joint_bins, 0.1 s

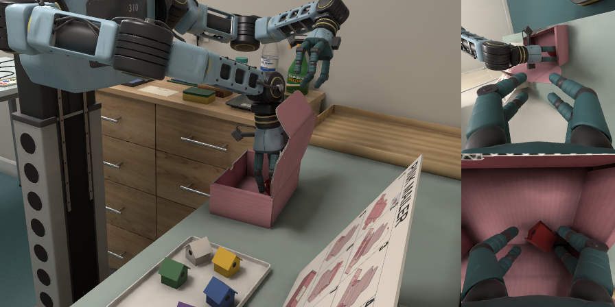R joints 88 -3 -110 70 84 -66 -21, 502 77 837, 19 2 -98, -12 99 0, 58, tips 18 -37 131, 19 37 131, -19 37 131, -19 -37 131. L joints 48 61 -30 93 116 -88 -69, 493 244 1050, 7 -76 -64, 11 65 -75, 33, tips 18 24 131, 19 -25 131, -19 -24 131, -19 24 131. Torso joints 681. Base. Camera 874 -834 1313, -44 81 -39, 87 49 5

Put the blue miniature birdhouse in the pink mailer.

136 134 133 137 132 121 130 133 128 128 128 128 128 128 128 128 128 128 128 128 128 128 128 128 128 128 128 74 128 128 128 128 128 128 128 128 128 128 128 128 128 128 128 128
